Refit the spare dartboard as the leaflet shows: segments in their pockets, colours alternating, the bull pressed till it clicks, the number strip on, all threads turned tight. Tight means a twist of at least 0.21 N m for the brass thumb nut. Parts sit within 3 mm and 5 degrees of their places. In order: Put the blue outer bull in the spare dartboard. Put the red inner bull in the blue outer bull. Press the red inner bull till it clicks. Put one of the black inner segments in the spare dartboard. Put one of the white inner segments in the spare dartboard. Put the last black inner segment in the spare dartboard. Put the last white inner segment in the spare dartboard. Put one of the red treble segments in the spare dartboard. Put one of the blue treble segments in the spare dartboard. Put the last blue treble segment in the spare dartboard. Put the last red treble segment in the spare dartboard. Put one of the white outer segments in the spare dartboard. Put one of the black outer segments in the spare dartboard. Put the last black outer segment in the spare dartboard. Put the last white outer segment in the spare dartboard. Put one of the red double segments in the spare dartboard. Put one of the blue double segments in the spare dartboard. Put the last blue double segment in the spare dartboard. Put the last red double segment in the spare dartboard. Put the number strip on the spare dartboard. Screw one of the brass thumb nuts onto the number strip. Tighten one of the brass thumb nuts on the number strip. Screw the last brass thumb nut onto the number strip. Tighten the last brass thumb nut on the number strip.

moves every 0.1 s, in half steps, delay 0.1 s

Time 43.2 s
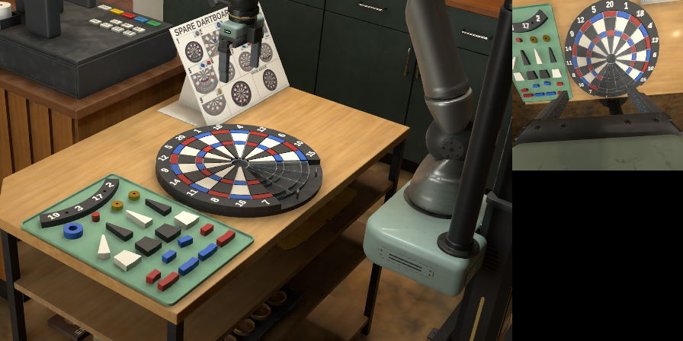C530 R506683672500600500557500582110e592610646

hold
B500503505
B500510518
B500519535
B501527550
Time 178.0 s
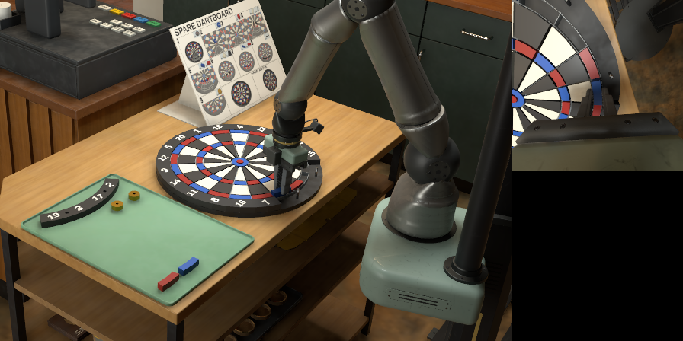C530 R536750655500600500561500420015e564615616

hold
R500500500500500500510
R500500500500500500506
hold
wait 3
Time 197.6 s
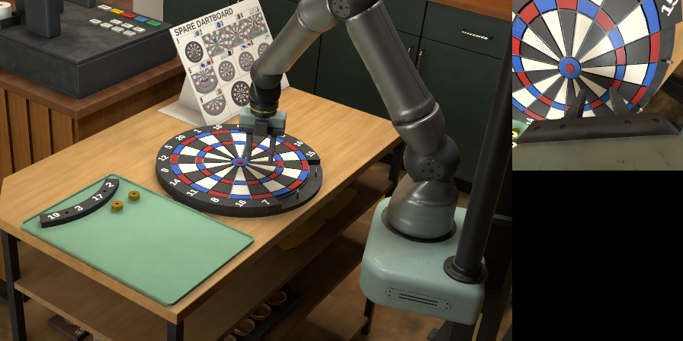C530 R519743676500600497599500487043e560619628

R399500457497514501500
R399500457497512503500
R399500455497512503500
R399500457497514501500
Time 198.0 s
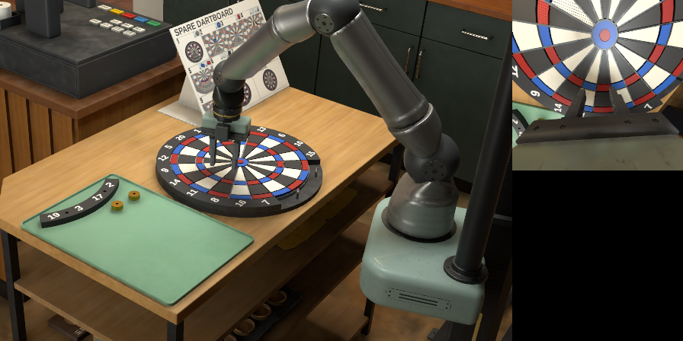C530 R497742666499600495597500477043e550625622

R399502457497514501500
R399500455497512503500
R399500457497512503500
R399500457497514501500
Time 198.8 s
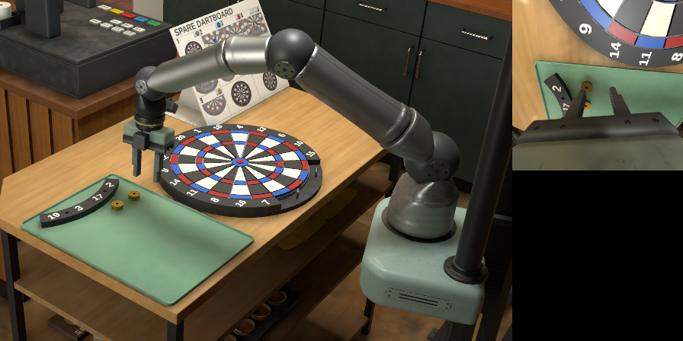C530 R453742646496599490591499458043e530646615

R398502459498514504500
R405506462498514504500
R417514465497514503500
R437524475497512503500
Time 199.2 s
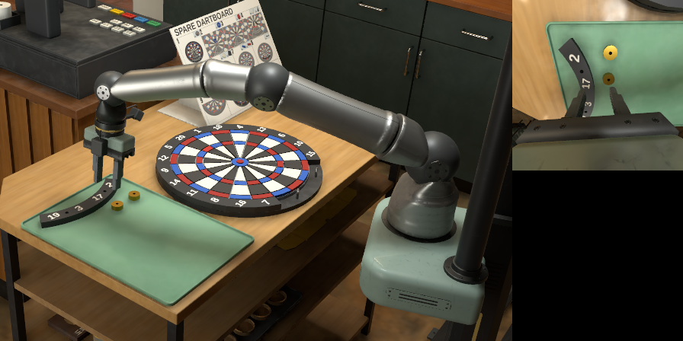C530 R432743637494599490586500449043e521665616

R459532485498510504500
R477532492499506502500
R490526498
R497516501
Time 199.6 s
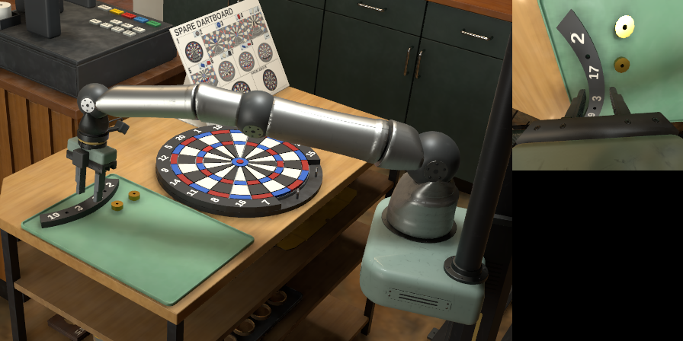C530 R424750634493599489582500443043e516683621

R498504499499500502500
hold
hold
hold
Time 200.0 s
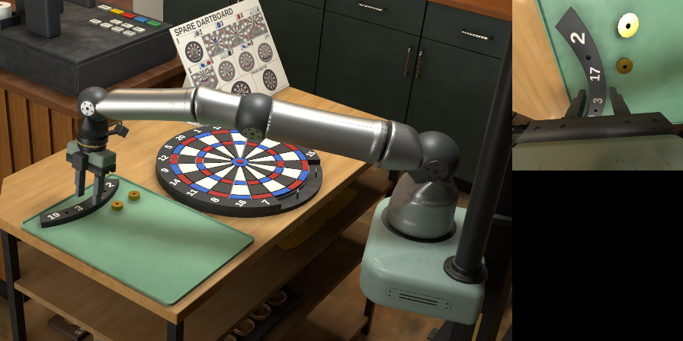C530 R423751634492599488582500443043e516685622

R502508501
R504516502
R503516499
R500512500
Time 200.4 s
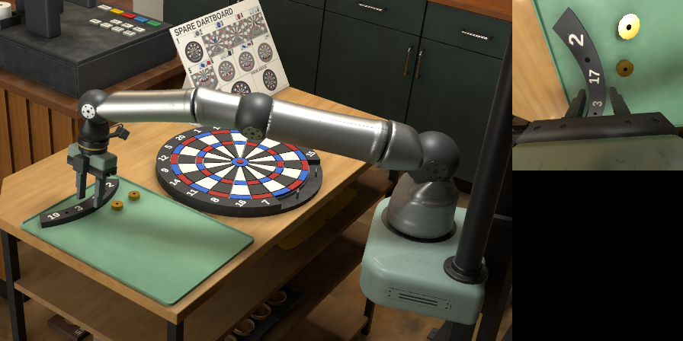C530 R424753634492599488582500443043e516684621

R500508500
hold
R500502500500502500460
R500502500500502500460
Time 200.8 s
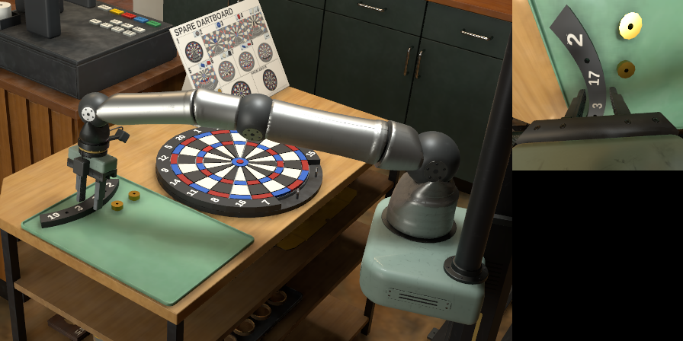C530 R424754634492599488582500443043e516685621

R500500500500500500465
hold
R500498500
R500486500
R502468501
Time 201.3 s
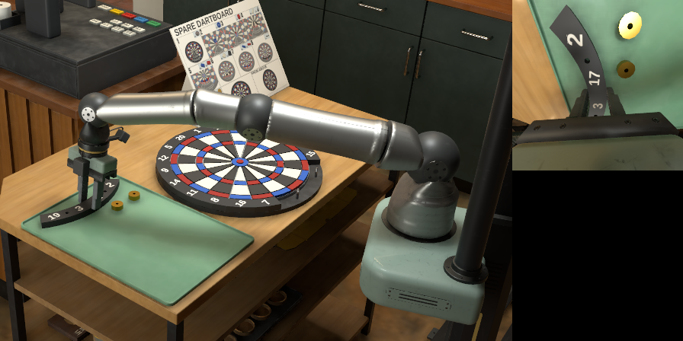C530 R424754634492599488582500443033e516685621

R514450504
R529440508500498500500
R553446514
R575462519500496500500e540386463
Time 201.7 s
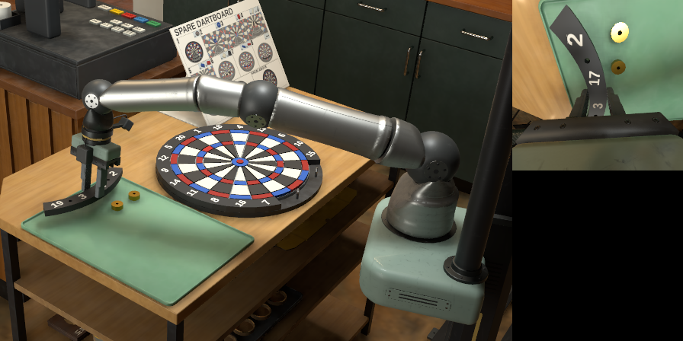C530 R427745635492599488582500443033e518674619

R592474524
R602486526501496498500
R606496527
R606500526501498498500
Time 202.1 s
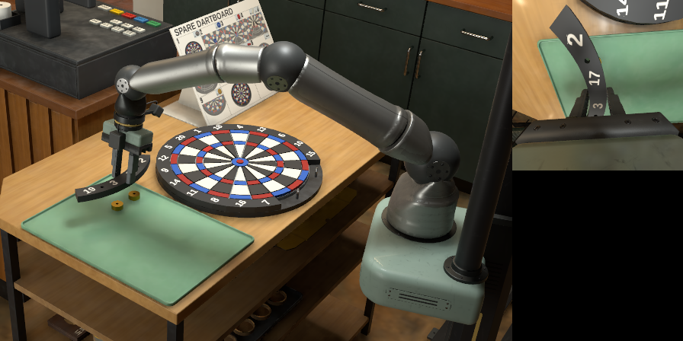C530 R446739640492599488584501446033e528649612

R608502528501496498500
R608500528
R606500527501496498500
R606500527
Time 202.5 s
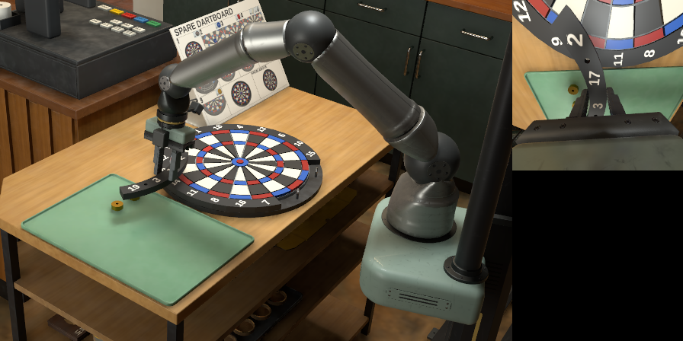C530 R469739646492599488585501447033e540634613

R606500527499496497500
R606500527
R604500527500496500500
R604500527
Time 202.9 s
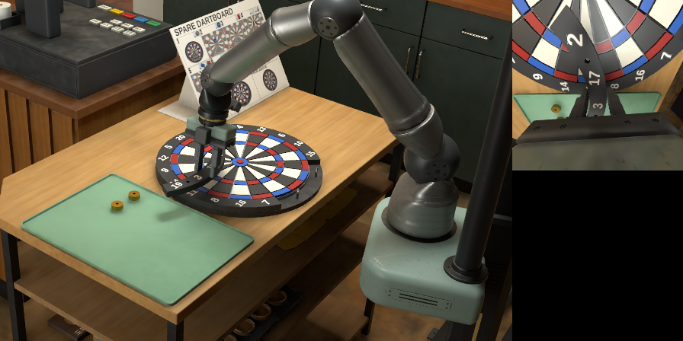C530 R493739652493599488586500450033e552623616

R606498527501498498500
R606500527501496498500
R606500527
R604500527498496499500
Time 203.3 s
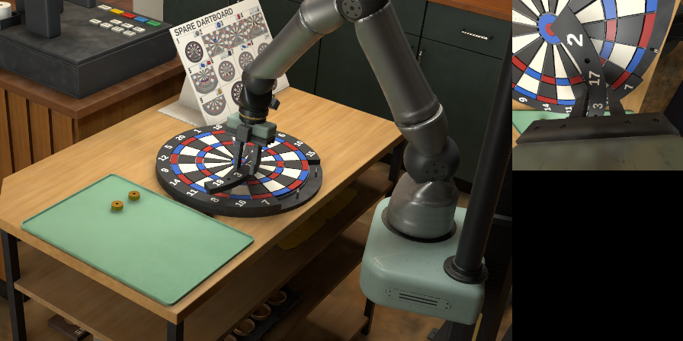C530 R516739658493599488588501452033e564616620

R604500527
R604500527501498498500
R596500525501496498500
R584502523
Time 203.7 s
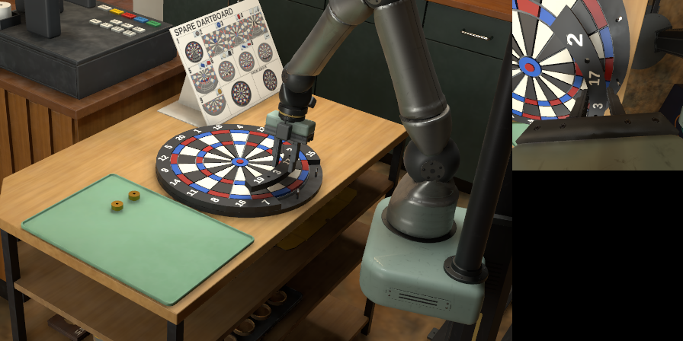C530 R539739663493599488589500454033e576611624

R565510517500498500500
R544520510500498500500
R523524508
R509520504
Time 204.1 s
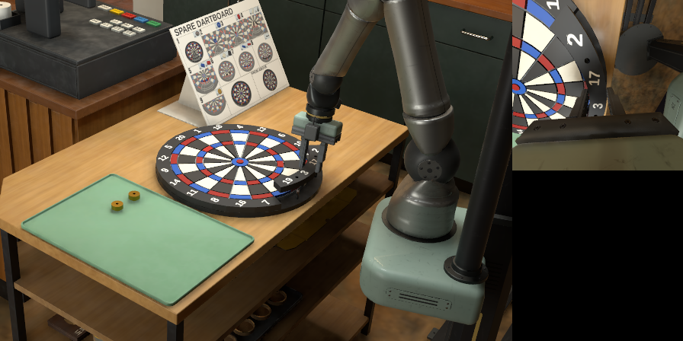C530 R554741667493599487590501456033e580609627

R502512501
hold
hold
R498502499
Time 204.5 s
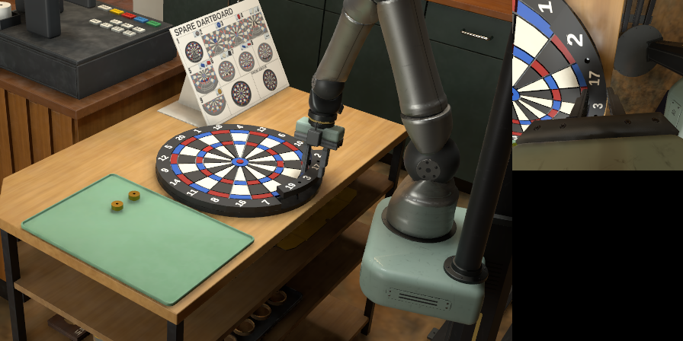C530 R555745667494599487590500456033e578611629

R496506498
R498510499
R500512500
R500516500
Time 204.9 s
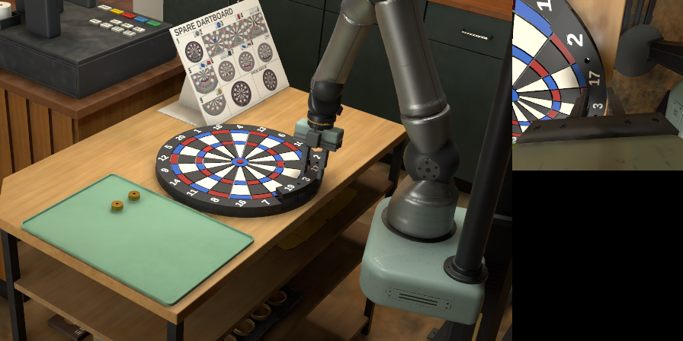C530 R554746667494599487590500456033e576611630

R500518500
R500516500
R500512500
hold
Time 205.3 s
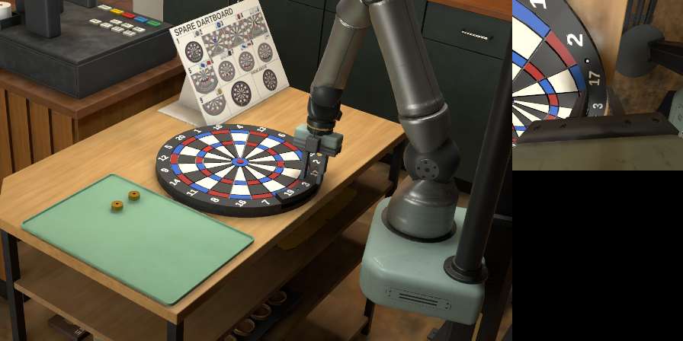C530 R554749667494599487590500456033e573613632

hold
hold
R500500500500500500510
R500500500500500500506
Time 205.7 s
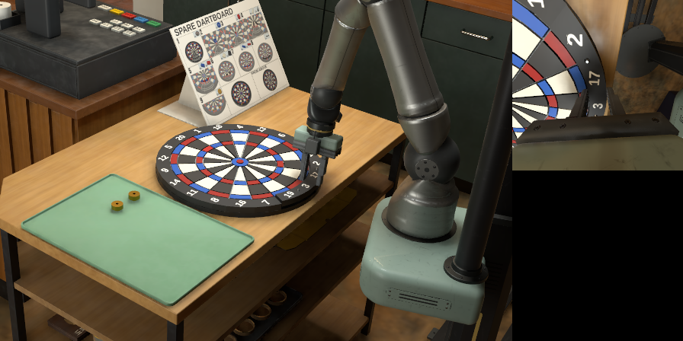C530 R555750667494599487590500456033e573613633

hold
hold
R498492499
R496478498
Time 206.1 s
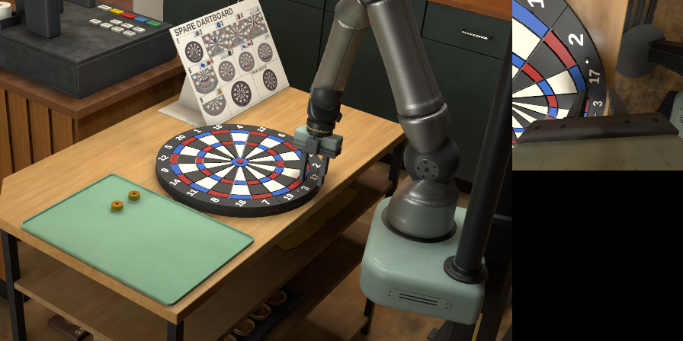C530 R555750667494599487590500456039e573613633

R484470497500492500500
R462468493503478499500
R437474489503462499497
R416486482503450499500
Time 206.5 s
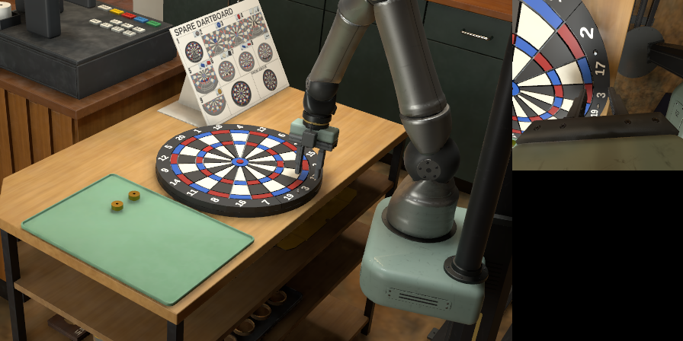C530 R550744667495599488593500463039e576611628

R402496480503444499500e453518482
R399500481504442500500e448522484
R399500481504440502500e451524488
R399500481502442501500
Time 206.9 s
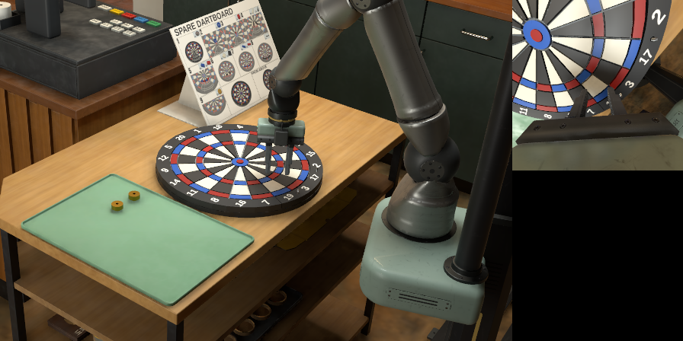C530 R530743663501599489600500504036e567614625

R399500481504442502500
R399500481504442502500
R399500481503442503500
R399500481503442503500
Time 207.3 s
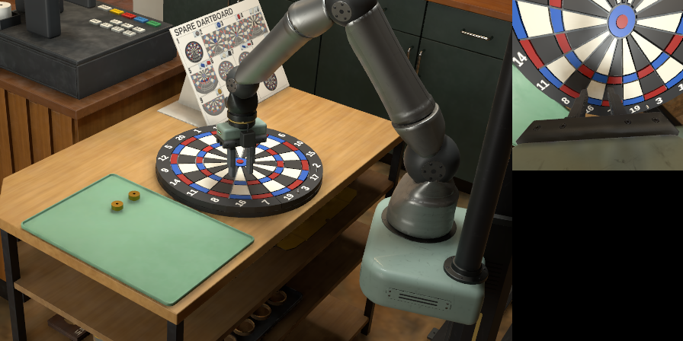C530 R508742658505600493588499547036e556621623

R399500481503442503500
R399500481503442503500
R399500483503442503500
R397500482500442504500
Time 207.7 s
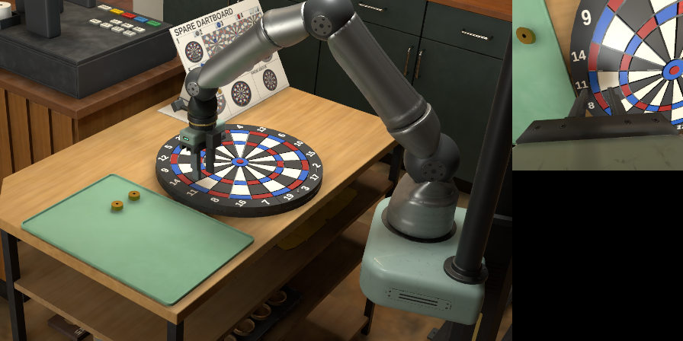C530 R486742654505600497559499581036e546629623

R397502482500442504500
R399502483500442504500
R406506482500442504500
R417514485500444504500
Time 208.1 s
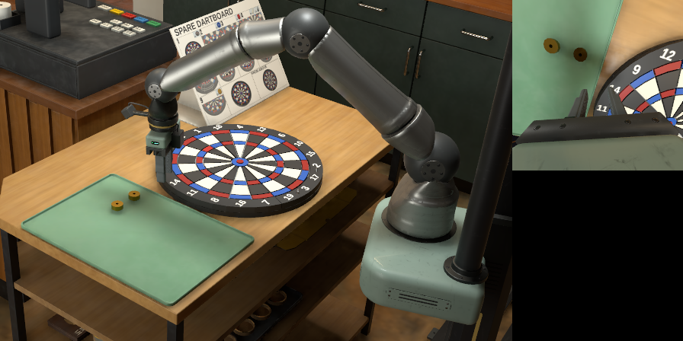C530 R463743650503600499518500598036e536640625

R436524486500448504500
R460532492500456504500
R479532498500472504500
R492524499
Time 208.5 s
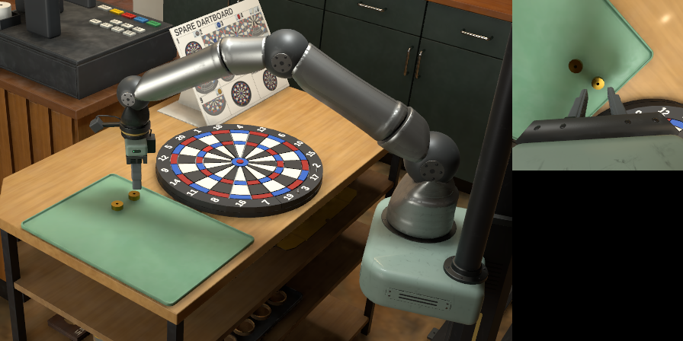C530 R449747647501600500479500598036e528652628

R498516499499498502500
hold
R500500500500500500500
hold
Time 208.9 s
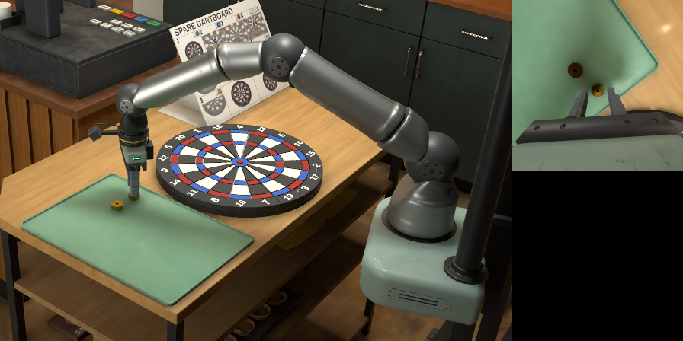C530 R448751647500600500474500596036e527654628

R500500500
R500504500
R502512501
R501518503
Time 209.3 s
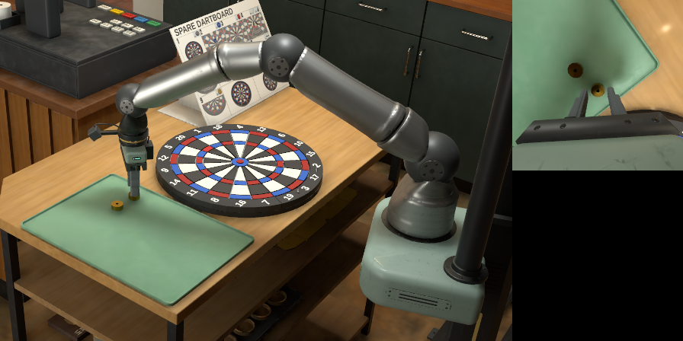C530 R448751647500600500474500596036e527654628

R501520503
R500516500
hold
R500502500500500500464
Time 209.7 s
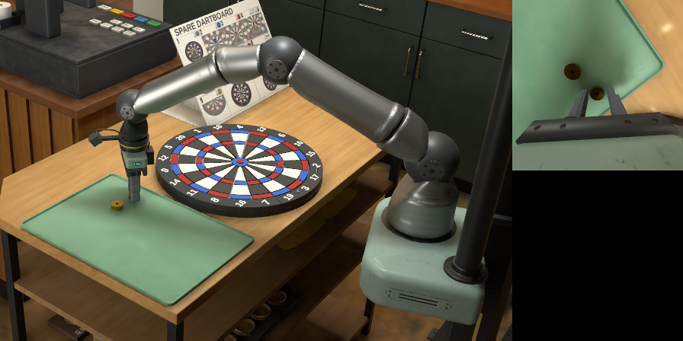C530 R448755648500600500474500596036e527656629

hold
hold
hold
R500492500
R500478500
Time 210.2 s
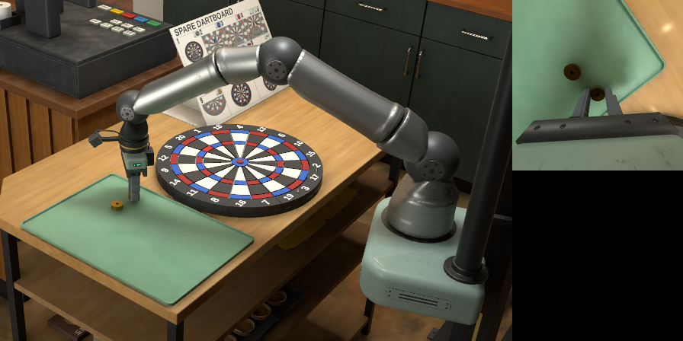C530 R448755648500600500474500596027e527656629

R506460500500490500500
R519444501500474500500
R544440503500456500500
R576448506501440498500
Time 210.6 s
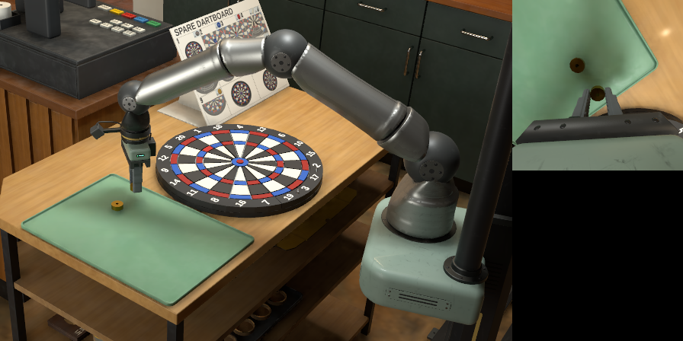C530 R450747648500600500465500594027e530650629

R595464507501432498500
R605482508498430499500
R609494509498430499500
R607498508501430498500
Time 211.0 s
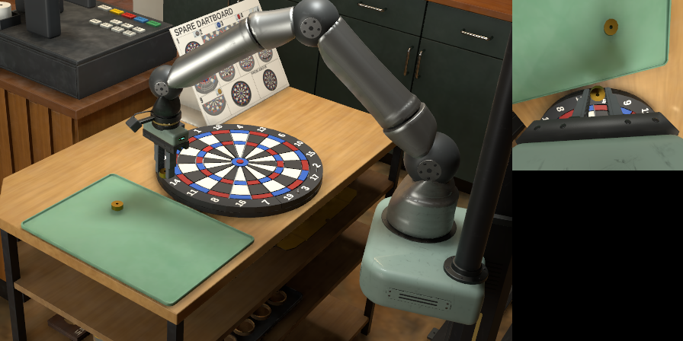C530 R469739649500600500425500566027e544633633

R608498507501430498500
R608498507500430500500
R607500508498432499500e569458507
R607500508499432497500
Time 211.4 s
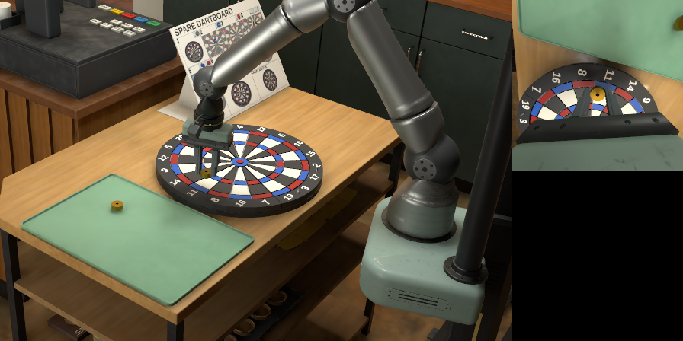C530 R490739651500600500403499524027e560621637

R607500508501430498500
R609498509500430500500
R607500508500430500500
R607500508501430498500
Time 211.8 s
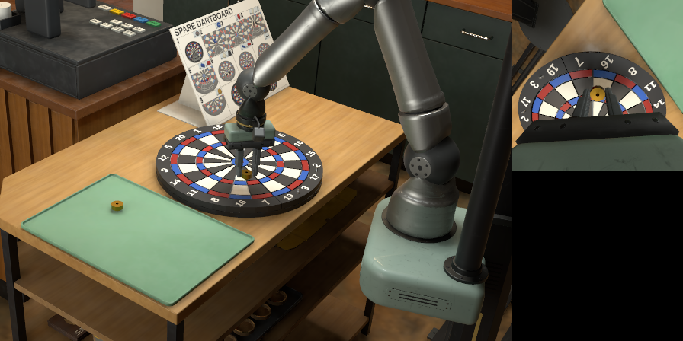C530 R517739653500600500406500466027e576613637

R599500507499430497500
R588502507498430499500
R569512505500436500500
R549522503500446500500e520500519
